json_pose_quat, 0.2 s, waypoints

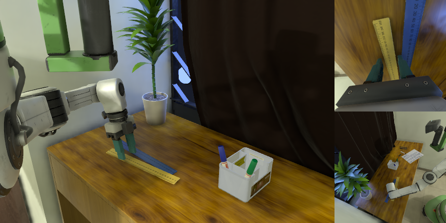R 389 630 28, 17 -13 -98, 61 79 0, 42. Camera 556 -260 579, -2 91 -41, 100 2 -2
{"arm": {"position": [0.389, 0.630, 0.028], "rotation": [0.100, 0.319, 0.942, -0.035], "gripper": 0.042}}

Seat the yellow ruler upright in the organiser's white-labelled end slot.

{"arm": {"position": [0.389, 0.630, 0.027], "rotation": [0.099, 0.318, 0.942, -0.035]}}
